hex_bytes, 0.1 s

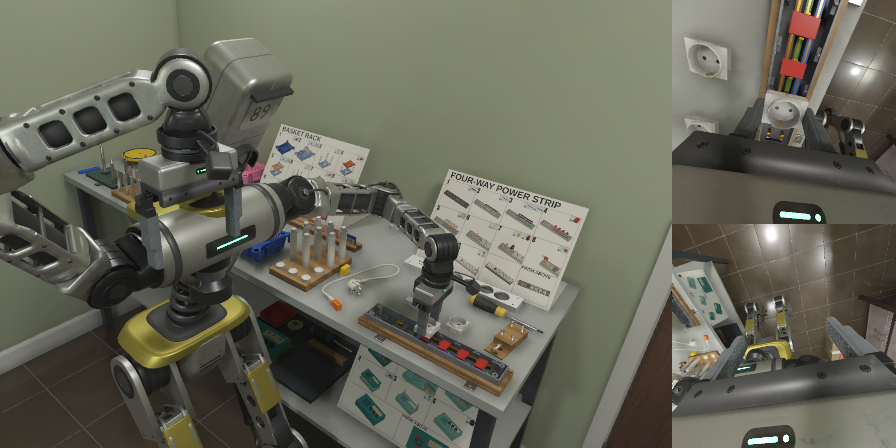R -166 322 569, 0 100 0, -64 0 -77, 110. L 259 728 942, 0 100 0, -62 0 -79, 52. Base. Camera 793, 2 45 89, 100 -5 0

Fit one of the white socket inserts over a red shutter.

80080080080080080000080B80781A7E28218009D5800800800
